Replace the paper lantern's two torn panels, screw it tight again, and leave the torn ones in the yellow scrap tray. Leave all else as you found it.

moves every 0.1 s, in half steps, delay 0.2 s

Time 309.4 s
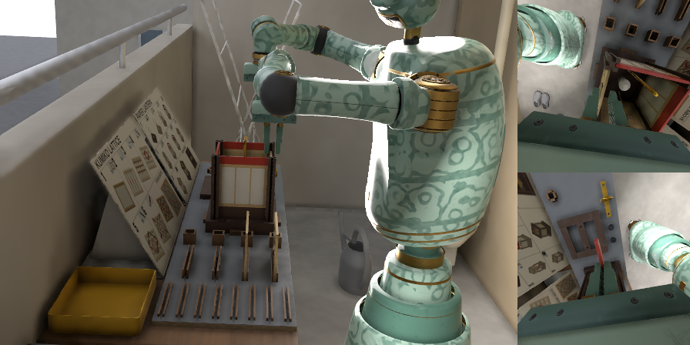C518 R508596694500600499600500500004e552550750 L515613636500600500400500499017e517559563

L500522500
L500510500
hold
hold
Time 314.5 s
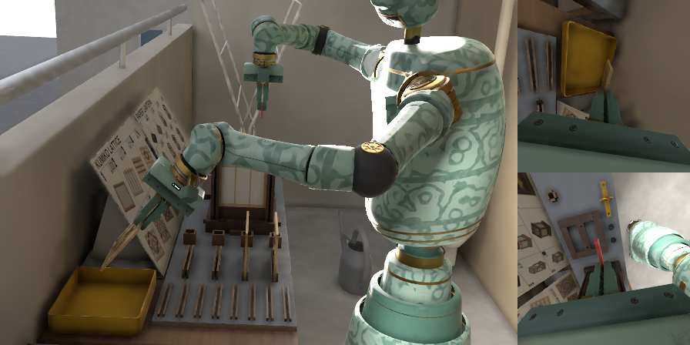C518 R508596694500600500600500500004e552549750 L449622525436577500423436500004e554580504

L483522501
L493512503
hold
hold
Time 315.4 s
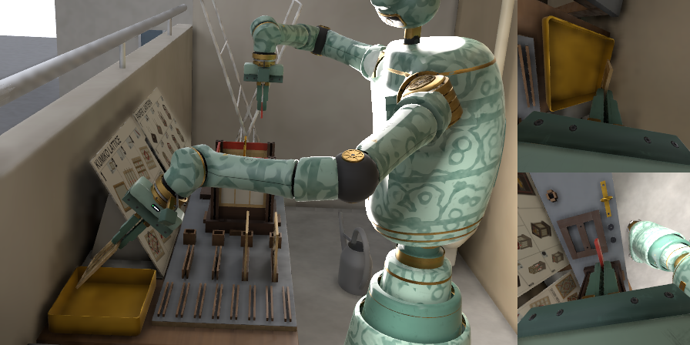C518 R508596694500600499600500500004e552549750 L441630523433575500425433500004e548584510

L484536495499498502500
L485542493
L489540495500498500500
L492532497
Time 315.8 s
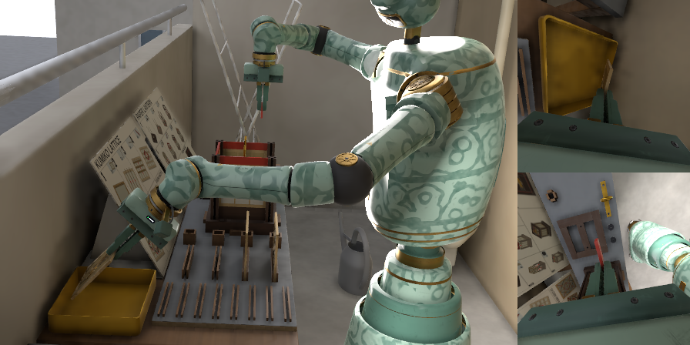C518 R508596694500600500600500500004e552549750 L438636522433574499426433499004e546586512

L496524500
L500516500
L502510501
hold
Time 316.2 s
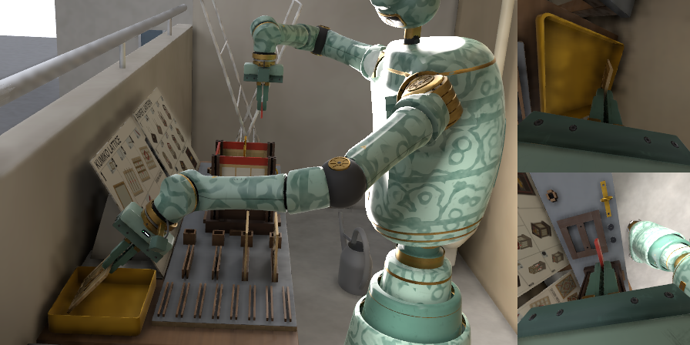C518 R508596694500600500600500500004e552549750 L436642522433575498425433498004e544589516

hold
hold
L501500498500500500526
hold
hold
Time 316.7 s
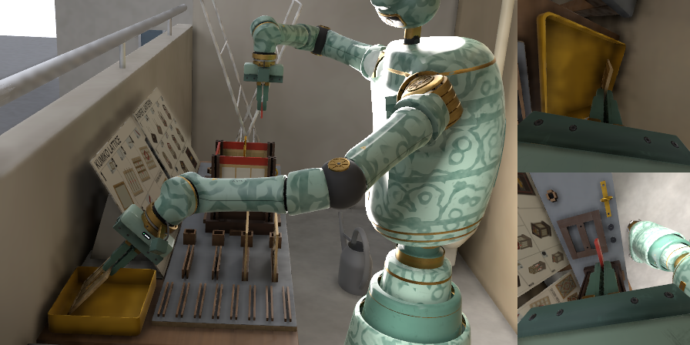C518 R508596694500600499600500500004e552549750 L436644522433575498425433498004e544590516

L500502500
L502504501
L504506500
L510514499
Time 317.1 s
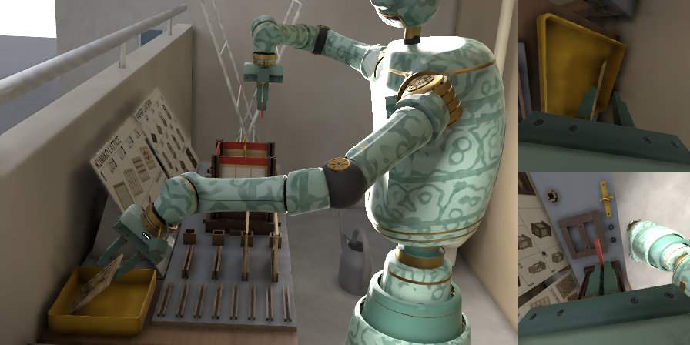C518 R508596694500600499600500500004e552549750 L436644522433575498425433498030e544590516

L514524500
L519534500
L521540501
L523534501
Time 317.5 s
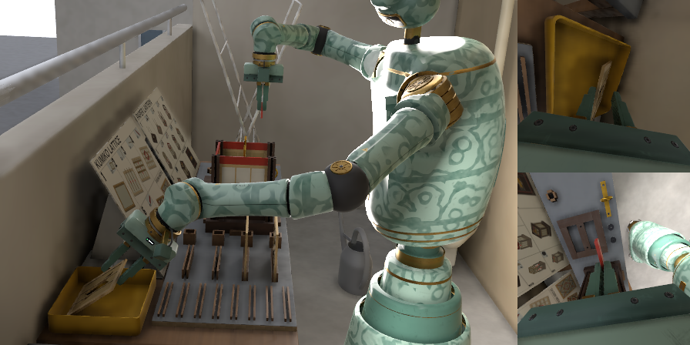C518 R508596694500600499600500500004e552549750 L439647522433575498425433498030e546591515

L522524500
L524504499
L527478503
L537454502
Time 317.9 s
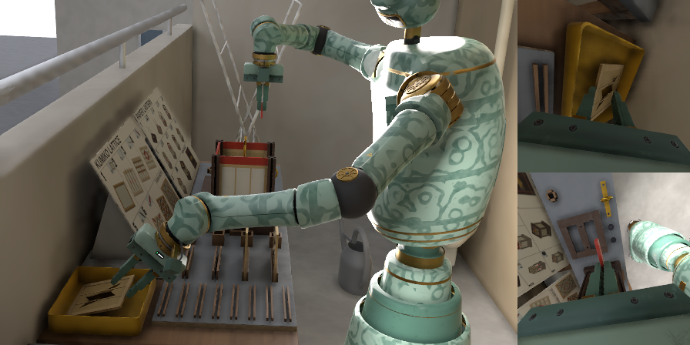C518 R508596694500600499600500500004e552550750 L443653522433575498425433498030e549593514

L547434502
L552418500
L556410503
L558416509500502496500
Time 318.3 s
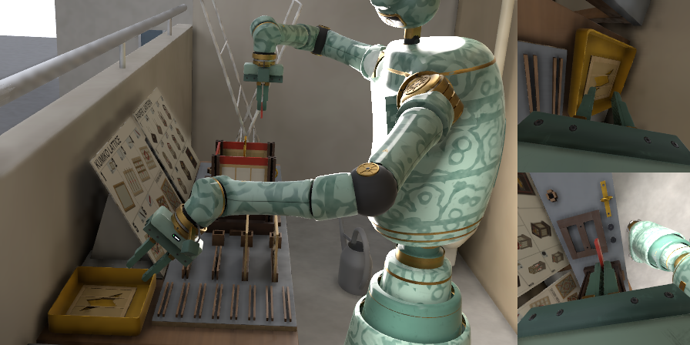C518 R508596694500600499600500500004e552550750 L452641522433574498426433498030e556589506

L562428521500502488500
L567448541501500479492
L571466560501500469500
L574480574501502462500
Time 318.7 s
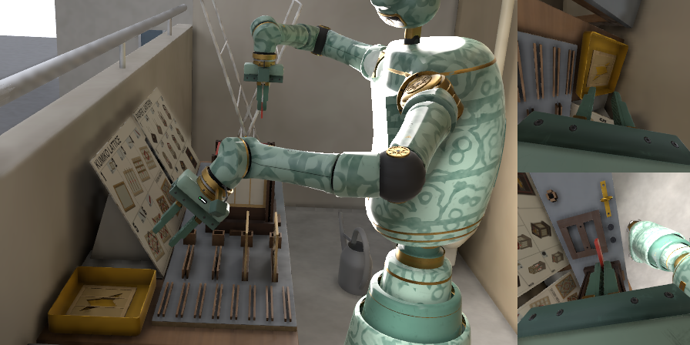C518 R508596694500600499600500500004e552550750 L464624525437577498423437498030e565579498

L577484581501502458500
L577486583501502458500
L579486584499502457500
L579486584499502457500
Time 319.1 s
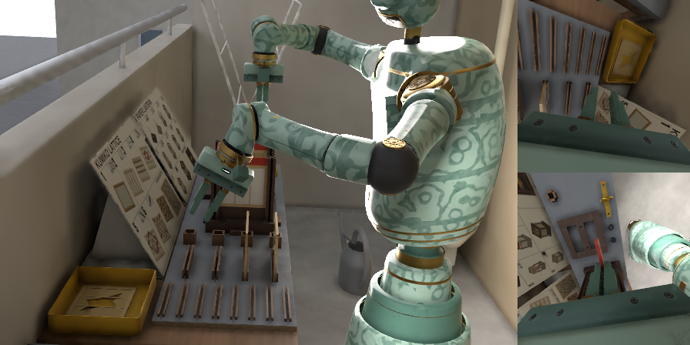C518 R508596694500600500600500500004e552549750 L480619541459591499409459498022e562575499

L578484582501502458500
L570490572501500462500
L554500556501500469500
L534508536500502478500
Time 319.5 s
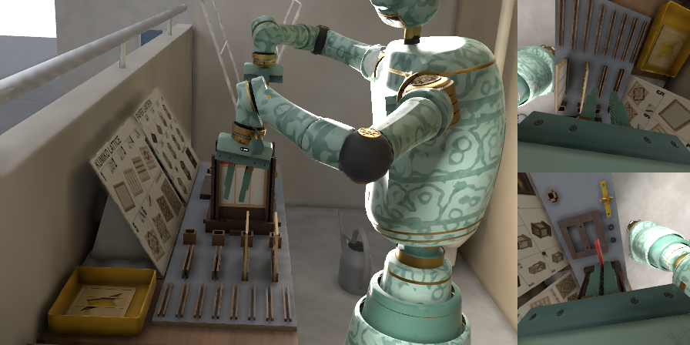C518 R508596694500600500600500500004e552549750 L496615558487599500401487498022e552573504

L515512517
L506512506
L503506502501500498500
hold
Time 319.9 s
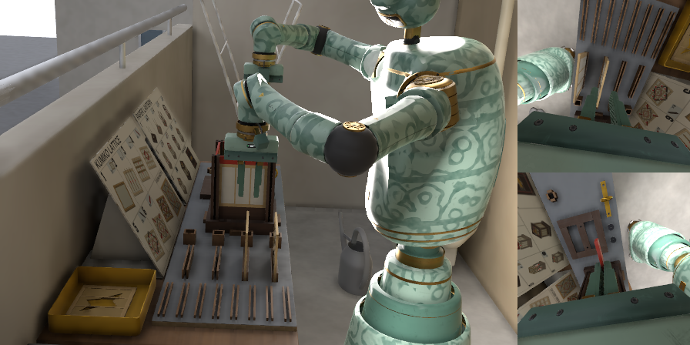C518 R508596694500600499600500500004e552549750 L502617565500600499400500499022e546571508

L500502500
hold
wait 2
L501508498
L501518498
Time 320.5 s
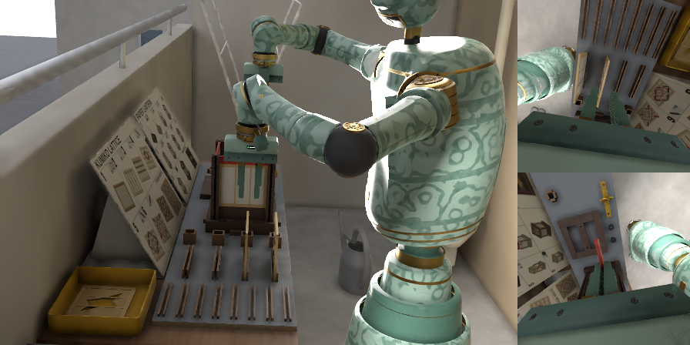C518 R508596694500600499600500500004e552550750 L502617565500600500400500499022e546572508

L499532497
L498544499
L498552499
L501552498
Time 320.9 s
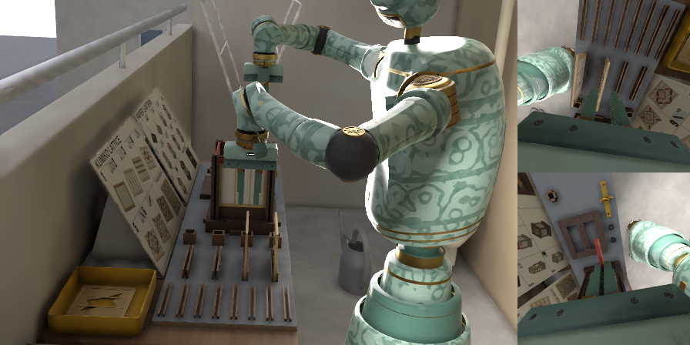C518 R508596694500600499600500500004e552549750 L502622565500600500400500499022e547574508

L501548498
L500542500
L500532500
L500520500
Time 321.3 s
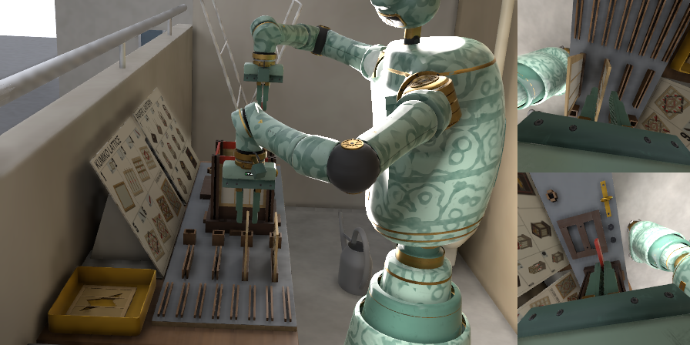C518 R508596694500600499600500500004e552550750 L502632564500600500400500499022e548579508

hold
hold
L500502500502500501478
hold
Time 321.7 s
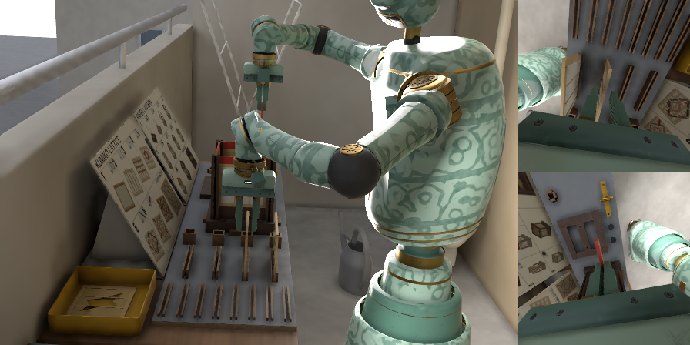C518 R508596694500600499600500500004e552549750 L502636565500600500400500499022e548582509

L503502499500500500500
hold
L500502500
hold
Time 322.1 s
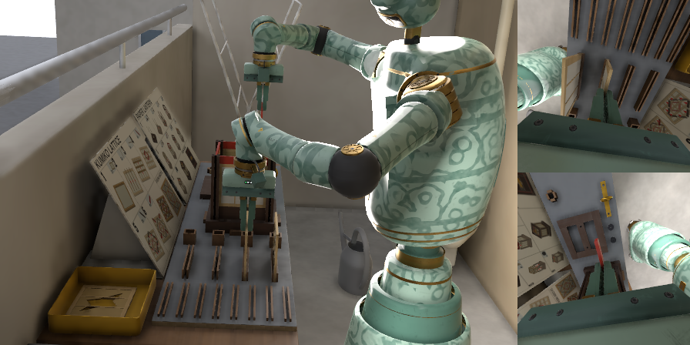C518 R508596694500600499600500500004e552549750 L502636565500600500400500499004e549582509

hold
L500492500
L500478500
L502454501
L501432506
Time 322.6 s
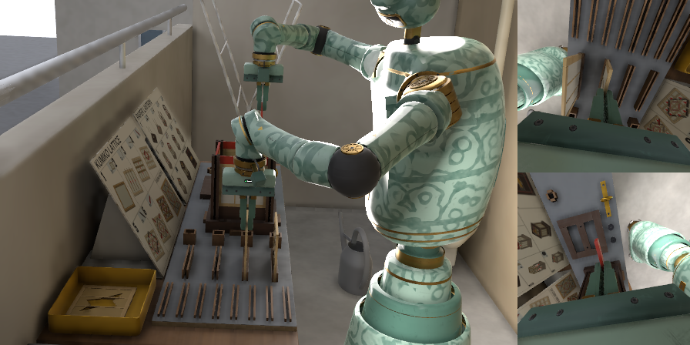C518 R508596694500600500600500500004e552550750 L502635565500600500400500499004e548581509

L502414511
L502406516
L501400520
L504398524
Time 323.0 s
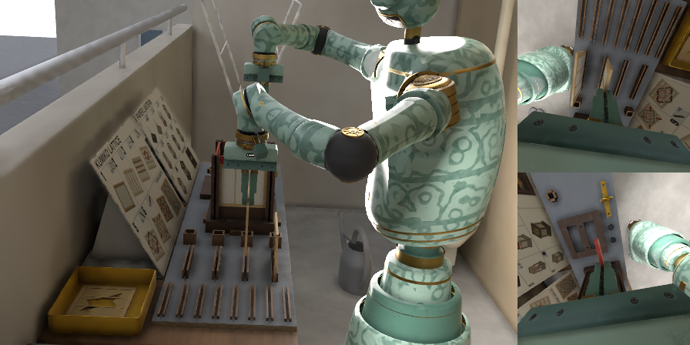C518 R508596694500600500600500500004e552549750 L502619566500600500400500499004e546574508

L505402532
L507406540
L508412553
L511418564
